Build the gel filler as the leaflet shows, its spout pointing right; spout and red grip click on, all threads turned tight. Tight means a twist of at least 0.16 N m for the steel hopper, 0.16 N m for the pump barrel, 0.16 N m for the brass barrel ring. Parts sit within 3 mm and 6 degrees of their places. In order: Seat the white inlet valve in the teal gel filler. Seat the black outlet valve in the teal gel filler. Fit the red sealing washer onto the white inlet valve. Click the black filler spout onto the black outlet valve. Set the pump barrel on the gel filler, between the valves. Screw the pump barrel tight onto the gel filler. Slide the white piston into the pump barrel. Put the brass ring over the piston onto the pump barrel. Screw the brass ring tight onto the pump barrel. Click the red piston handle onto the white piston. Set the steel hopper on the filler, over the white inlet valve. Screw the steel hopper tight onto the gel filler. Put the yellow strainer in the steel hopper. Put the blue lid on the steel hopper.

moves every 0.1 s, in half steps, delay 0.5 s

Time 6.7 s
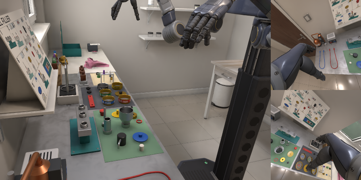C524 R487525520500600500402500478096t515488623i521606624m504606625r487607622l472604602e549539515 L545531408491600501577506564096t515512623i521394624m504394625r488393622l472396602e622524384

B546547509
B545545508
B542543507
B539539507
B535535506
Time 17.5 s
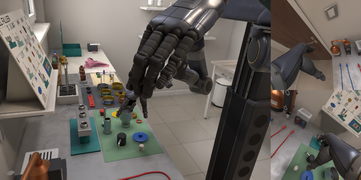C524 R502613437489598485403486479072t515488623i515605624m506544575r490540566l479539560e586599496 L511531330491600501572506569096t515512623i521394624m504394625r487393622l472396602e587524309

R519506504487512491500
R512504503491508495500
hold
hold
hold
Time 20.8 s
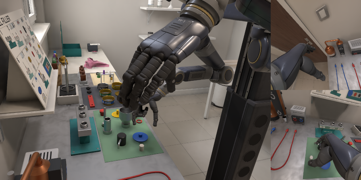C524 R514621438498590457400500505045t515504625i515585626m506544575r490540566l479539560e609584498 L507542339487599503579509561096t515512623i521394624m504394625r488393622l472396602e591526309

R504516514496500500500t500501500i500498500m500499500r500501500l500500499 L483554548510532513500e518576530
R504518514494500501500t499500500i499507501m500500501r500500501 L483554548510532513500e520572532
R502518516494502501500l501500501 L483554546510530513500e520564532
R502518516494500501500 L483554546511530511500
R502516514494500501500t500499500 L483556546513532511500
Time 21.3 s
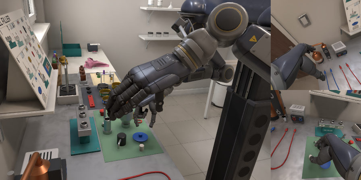C524 R514624440498589455400500505025t515518625i515573625m506544574r490540566l479539560e610582500 L502558352476596516592517535096t515512623i521394624m504394625r488393622l472396602e594549311

R501516512 L483556544513532509500
R501516512496500500500 L481556544511532509500
R501516510496500500500 L481556544511532509500
R501514508496500500500 L483558544513532509500
R501512506 L483558544515532506500
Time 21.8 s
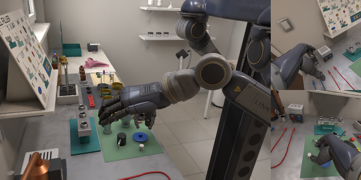C524 R514629444498587451400500505021t515521624i515572625m506543574r490540566l479539559e611580505 L496573366473591532596526508096t515512623i521394624m504394625r488393622l472396602e599568320

R503514506498500500500 L481558544515532506500
R500510504 L481560542513530507500
R502510502498500500500 L481562542513528505500e457524525
R502508500 L483560542508524503500
R502506498 L486554536506516501500
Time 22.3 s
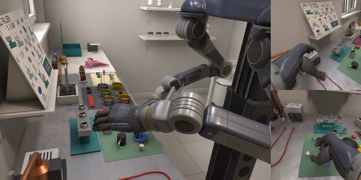C524 R514633446497585447400500505022t515521624i515572625m506544574r490540566l479539560e611579509 L491589378479583551592534483096t515512623i521394624m504394625r488393622l472396602e597579328

R502504498 L491542527504508502500
R502502500 L496528519
L499512510
hold
hold
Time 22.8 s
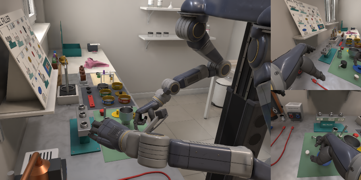C524 R514636447497584446400500505022t515521624i515572625m506544574r490540566l479539560e610579510 L486605391492575565583541463096t515512623i521394624m504394625r488393622l472396602e586586335

hold
hold
R502500500 L502498500
hold
R502500500
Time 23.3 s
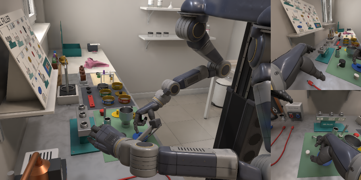C524 R514637446497584446400500505022t515521624i515572625m506544574r490540566l479539560e610579510 L484612395494574567582542461096t515512623i521394624m504394625r487393622l472396602e583589339

L502498502
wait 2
R499508494
R498518486
R496528478
R495534474 L502498500
R497532476
R500528480
R500522486
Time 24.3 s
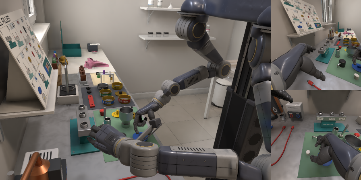C524 R514638445497584446400500505022t515521624i515572625m506544574r490540566l479539560e609580509 L484612395494574567582542461096t515512623i521394624m504394625r487393622l472396602e583589339

R501516490
R502508496
hold
hold
Rt500504500i500497500
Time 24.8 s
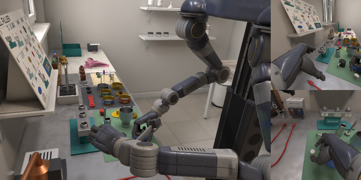C524 R513646439497584446400500505022t515521624i515572625m506544574r490540566l479539560e607585503 L484612395494574567582542461096t515512623i521394624m504394625r487393622l472396602e583589339

Rt500505500i500496500
Rt500505500
Rt500504500i500496500
Rt500504500i500496500
Ri500496500
Rt500504500i500496500
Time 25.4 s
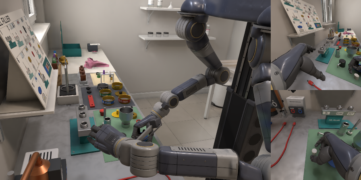C524 R513649438497584446400500505020t515522624i515571625m506544574r490540566l479539560e606585502 L484612395494574567582542461096t515512623i521394624m504394625r488393622l472396602e584589339

Rt500504500i500496500
Ri500496500
Rt500499500i500498500
Rt500509497i501491497m500500499r500500499l500500499
Rt502520493i503481493m500500497r500500497l500500498
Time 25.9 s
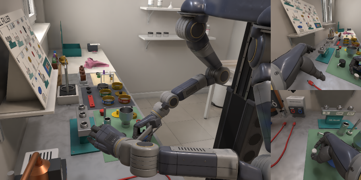C524 R513649438497584446400500505011t515529624i515566625m506544574r490540566l479539560e606585502 L484612395494574567582542461096t515512623i521394624m504394625r487393622l472396602e584589339

Rt503528489i505474489l501500497
R500486502m500500497r500500497
R496470502498502500500m500500497r500500497l501501497
R484454502m500500497r500500497
R468442500500504500500m500500497r500500497l500500498
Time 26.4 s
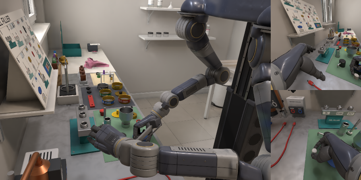C524 R513649438497584446400500505006t515532624i515562625m506544573r490540565l479539559e606585502 L484612395494574567582542461096t515512623i521394624m504394625r487393622l472396602e584589339

R448434502502508502500m500500497r500500497l500500498
R434434501502510502500
R424436503500512502500m500500497r500501497l500501498
R420440503500512500500
R416444503502510500500m500500497
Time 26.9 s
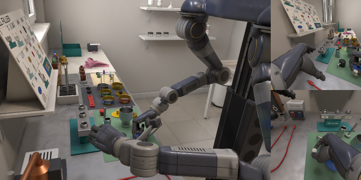C524 R510641438497584445400500506005t515533624i515561625m506544569r490540561l479540555e607585501 L484612395494574567582543461096t515512623i521394624m504394625r488393622l472396602e584589339

R414448502502510502500m500501498r500501499l500501499
R412452502500512502500
R410456504500512502500
R410462504502512502500r499501499l500501499
R412472502502512502500
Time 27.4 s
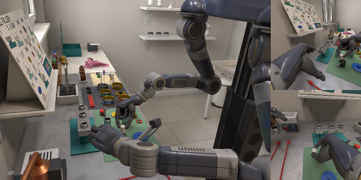C524 R490624438491584447401499516005t515533624i515561625m507544565r490540558l479540552e594595493 L484612395494574567582542461096t515512623i521394624m504394625r487393622l472396602e584589339

R420486503500510502500
R436500503500506500500
R462512502
R482518502500502502500
R496514502
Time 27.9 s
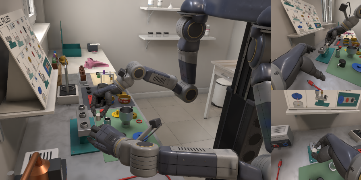C524 R464612438484585450404498527005t515533624i515561625m507545563r490542556l478542551e566604487 L484612395494574567582542461096t515512623i521394624m504394625r488393622l472396602e584589339

hold
hold
R502500500
hold
R502504500500500498500
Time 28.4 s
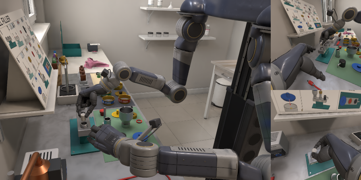C524 R451614439482585451405497531005t515533624i515561625m507545563r490542556l478542551e552604485 L484612395494574567582542461096t515512623i521394624m504394625r487393622l472396602e584589339

R504508500498500496500
R504510500
R504510500498500498500
R502510500
R502510502
R502516502
R502520502
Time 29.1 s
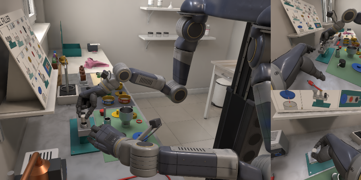C524 R452616438483585450405499531005t515533624i515561625m507545563r490542556l478542551e553604485 L484612395494574567582542461096t515512623i521394624m504394625r487393622l472396602e584589339

R502524500
R502524498
R502516500
R502506502
hold
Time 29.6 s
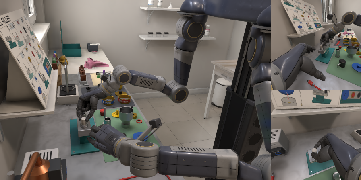C524 R452619438483584449405500531005t515533624i515562625m507545563r490542556l478542551e554604485 L484612395494574567582543461096t515512623i521394624m504394625r488393622l472396602e584589339

hold
hold
Rt501513496i502487496r500501500
Rt500499500i500499500r500500499
Rt500498500i500501500r500499500
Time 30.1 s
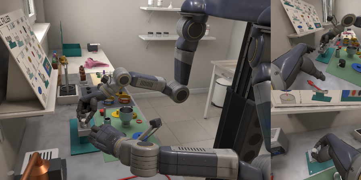C524 R452620438483584449405499531005t516533624i516562625m507545563r490542556l478542551e555604485 L484612395494574567582543461096t515512623i521394624m504394625r487393622l472396602e584589339

Rt500498500i500503500r500499500
Rt500497500i500503500
Rr500501500
Rt500497500m500500501r500500501l500500501
Ri500501500m500499505r500500503l500499501
R502494502t499498500m500500506r500499503l501498505
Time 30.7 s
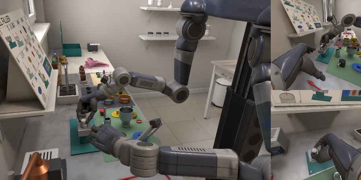C524 R452621438483585449405500531009t516530624i516563625m507545563r490541556l478542551e555604485 L484612395494574567582542461096t515512623i521394624m504394625r487393622l472396602e584589339

R500484504i499501500m500499504r500499506l501498506
R499478506m500498504r500499505
R499478506i500501500m500499505l500500503
R501482506r500500502l500500502
Rr500500502
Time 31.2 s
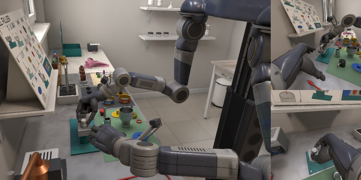C524 R452621438483585449405500531013t516527624i516566625m507544566r490541558l478541552e555604485 L484612395494574567582542461096t515512623i521394624m504394625r487393622l472396602e584589339

Rm499501502r500500502
Rr500500502l500500501
hold
Rt500503501i500495500l501499501
hold
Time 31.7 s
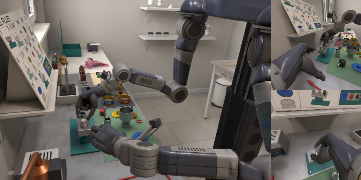C524 R452616439483585449405500531014t515526624i515568625m507543573r490540564l478540558e553604485 L484612395494574567582542461096t515512623i521394624m504394625r487393622l472396602e584589339

Rt500504500
Rt500505500i500495500
Rt500505500i500495500
Rt500504500i500495500
Rt500505500i501495500
Rt500505500i501495500
Rt500505500i501495500
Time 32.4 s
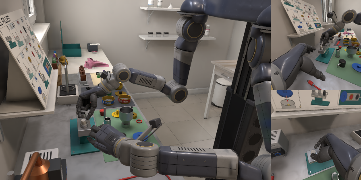C524 R452616439483585449405500531010t515529625i516564625m506544574r490540566l479539560e553604485 L484612395494574567582542461096t515512623i521394624m504394625r487393622l472396602e584589339

Rt499505500i500495500
Rt500505500i500496500
Rt500502499i500497499
R502504500t501508497i502491497m500500498r500500499l500500499
R500512502t500506498i501494498m501500497r500500497l500500498
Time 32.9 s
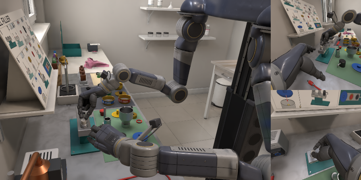C524 R452616439483585449405500531000t515537625i517556626m506544574r490540566l479539560e553604485 L484612395494574567582542461096t515512623i521394624m504394625r488393622l472396602e584589339

R500520502t501508498i501492498l500500497
R500530502t501509497m500500497r500500497
R500536502m500500497r500501498l500501498
R500536502t500510497
R500538502r500501499
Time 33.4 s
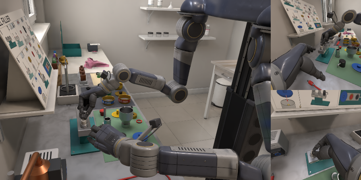C524 R452617439483585449405500531000t515540624i517552625m506544574r490540566l479539560e553604485 L484612395494574567582542461096t515512623i521394624m504394625r487393622l472396602e584589339

hold
R502530502t500513496i501495498m500500499r500500499l500500499
R502516502t500514496i501494498r500501498
R502500500t500515495i501492497m500500498l500501498
R502488500
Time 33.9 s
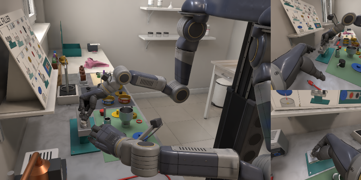C524 R451618439482584448405498531000t516537625i517547624m506544569r490541562l479540556e555604485 L485612395494574567581543461096t515512623i521394624m504394625r487393622l472396602e583589339

R502482500t500511497i500495498
Rt501506499i499500500m500500501r500499501l501499501
R504494502t501506499i500499500m500500503r500499503l501499503
Rt501505499i500501500m500500505r500499504l500499504
Rt501514496i502490497m500500503r500500502l500500502
